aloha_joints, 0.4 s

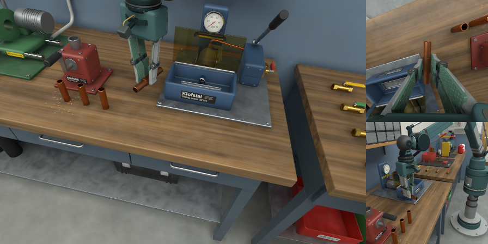R joints -22 48 111 0 90 85, 1008 392 115, 0 0 -100, 89 45 0, 25. Torso joints 168. Camera 471 652 528, 54 -43 -72, -55 -83 7
[-0.382, 0.842, 1.930, -0.001, 1.575, 1.486, 0.16, 0.168]

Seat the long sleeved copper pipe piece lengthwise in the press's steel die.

[-0.367, 0.791, 1.896, 0.000, 1.570, 1.785, 0.00, 0.168]
